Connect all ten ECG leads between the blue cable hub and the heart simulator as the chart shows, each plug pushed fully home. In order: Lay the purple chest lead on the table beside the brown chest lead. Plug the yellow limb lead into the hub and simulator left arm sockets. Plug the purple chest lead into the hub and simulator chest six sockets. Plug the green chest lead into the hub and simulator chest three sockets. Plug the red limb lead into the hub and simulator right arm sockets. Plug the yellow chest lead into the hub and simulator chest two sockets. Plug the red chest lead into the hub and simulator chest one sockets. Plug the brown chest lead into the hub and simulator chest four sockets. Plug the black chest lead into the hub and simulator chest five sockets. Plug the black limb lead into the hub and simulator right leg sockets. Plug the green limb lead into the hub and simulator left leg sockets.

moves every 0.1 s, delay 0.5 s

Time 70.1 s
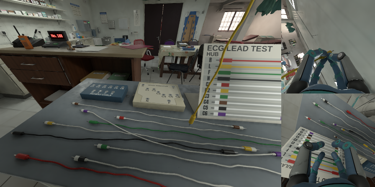C535 R616504292499600499411500545029t500478623i521500623m500521623r479500623e646463226 L542380291558437551421441518002t500504621i513500621m500488621r495500622e441408281 E508534

E462526
hold
hold
hold
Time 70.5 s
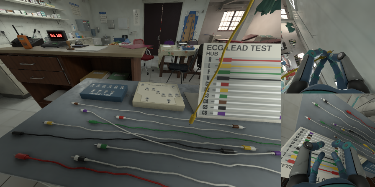C535 R616504293499600499410500544029t500478623i521500623m500521623r479500623e646463228 L541380291558437552421441517002t500504621i513500621m500488621r495500622e440408280 E507535

hold
hold
hold
L503499495500501500500
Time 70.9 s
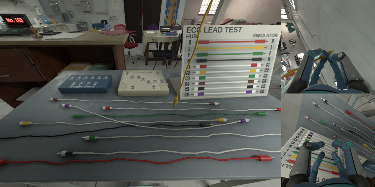C541 R604502311499600499404500529029t500478623i521500623m500521623r479500623e644460251 L531377298549437560419441504002t500504621i513500621m500488621r495500622e433405271 E498541

L507501490500503500500
L513503484500505500500
R500498499 L518505480500506500500
L521506478500506501500
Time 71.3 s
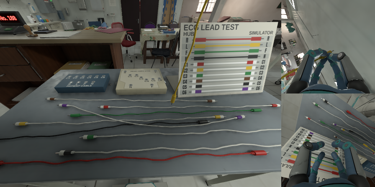C542 R603501312499600499404500528029t500478623i521500623m500521623r479500623e644460253 L530377298548437561419441503002t500504621i513500621m500488621r495500622e432405270 E498541

L521506477500507501500
L521506476500508500500
L521506476501507500500e517499497
L520505478501506501500
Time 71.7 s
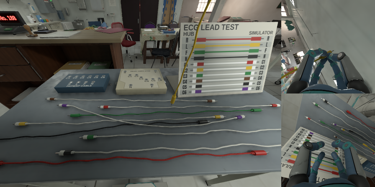C542 R603501312499600499404500528029t500478623i521500623m500521623r479500623e644460253 L533378294551437559419441507002t500504621i513500621m500488621r495500622e434405270 E498541

L518505479500506501500
L515504482500506500500
R499498500 L513503486500505500500
L510502489500504500500
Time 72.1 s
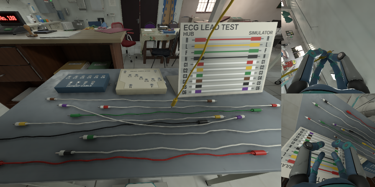C542 R603501312500600499404500528029t500478623i521500623m500521623r479500623e644460253 L542382285557437553421441515002t500504621i513500621m500488621r495500622e441406271 E498541

L508502490500503500500
L506501492
L504499495500501500500
hold
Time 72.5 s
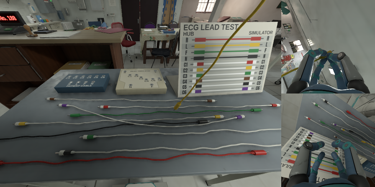C542 R603501312499600499404500528029t500478623i521500623m500521623r479500623e644460253 L550385276562438548423440522002t500504621i513500621m500488621r495500622e448405269 E498541

hold
hold
hold
hold
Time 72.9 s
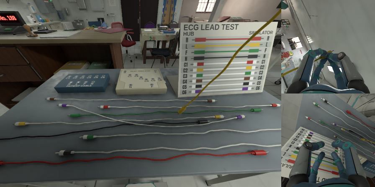C542 R603501312499600499404500528029t500478623i521500623m500521623r479500623e644460254 L554386272564438545424440525002t500504621i513500621m500488621r495500622e451406269 E498541

hold
hold
hold
L500498498
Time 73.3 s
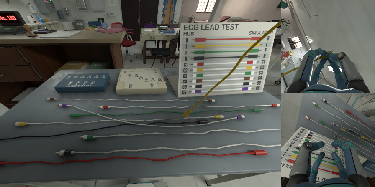C542 R603501312499600499404500528029t500478623i521500623m500521623r479500623e644460253 L554387272564438545424440526002t500504621i513500621m500488621r495500622e451406269 E498541

hold
hold
hold
hold
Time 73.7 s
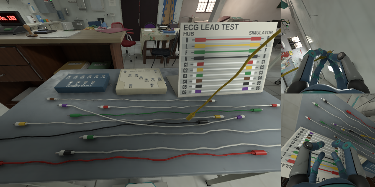C542 R603501312499600499404500528029t500478623i521500623m500521623r479500623e644460253 L554387272564438545424440526002t500504621i513500621m500488621r495500622e451406269 E498541

hold
hold
hold
hold
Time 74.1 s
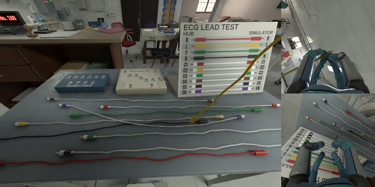C542 R603501312499600499404500528029t500478623i521500623m500521623r479500623e644460254 L554386272564438545424440526002t500504621i513500621m500488621r495500622e451406269 E498541

hold
hold
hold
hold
